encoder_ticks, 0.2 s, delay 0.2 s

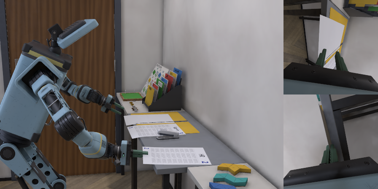R joints 68 60 -95 104 -50 -69 38, 540 -371 6, 98 -17 -7, -7 3 -100, 2. L joints 45 58 -52 132 -8 -64 -23, 492 251 66, 88 -5 -48, 47 -12 87, 30. Torso joints 423. Base. Camera 246 -1896 641, 17 96 -21, 98 -17 1
2826,2733,965,3230,1484,1258,2475,2,2555,2703,1458,3553,1963,1323,1784,30,423,0,0,2048

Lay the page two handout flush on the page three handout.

2939,2824,997,3376,1770,1357,2277,3,2555,2703,1458,3553,1963,1323,1784,30,423,0,0,2048
